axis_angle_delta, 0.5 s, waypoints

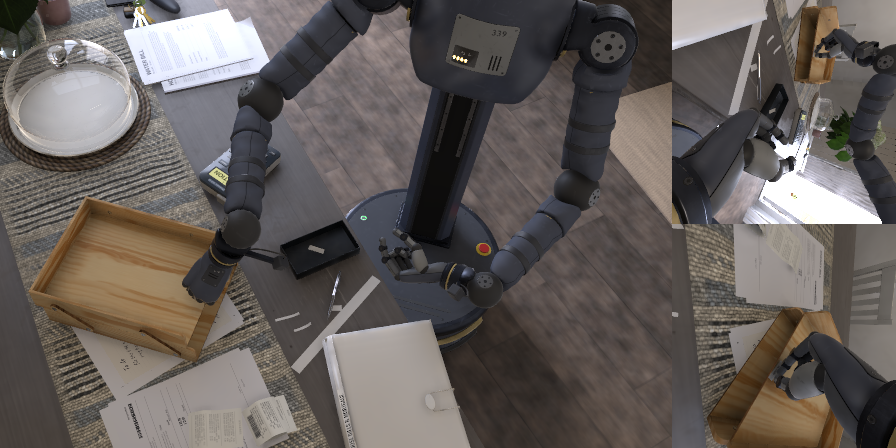R 598 -419 79, -35 -38 -85, 94 -14 -32, 0, tips 16 39 123, 17 52 124, 7 45 67, -10 42 59, -22 41 54. L 400 -77 134, -61 -74 30, -39 60 69, 10, tips 15 -29 124, 15 -65 125, 6 -44 74, -10 -40 66, -21 -39 59. Camera 1285 -43 1433, -56 -10 -82, -26 96 7

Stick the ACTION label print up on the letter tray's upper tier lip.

right position: 0.0 0.0 0.4; rotation: 0.35 -0.92 -0.20 0.1; thumb: -0.1 -0.2 0.1; index: -0.1 0.8 0.2; middle: 0.0 -0.1 0.3; ring: 0.0 0.0 0.3; little: 0.0 -0.1 0.2
left position: 0.0 0.0 0.0; gripper: 1.0; thumb: 0.0 0.1 0.0; index: 0.0 0.0 0.0; middle: 0.0 0.0 0.0; ring: 0.0 0.0 0.0; little: 0.0 0.0 0.0
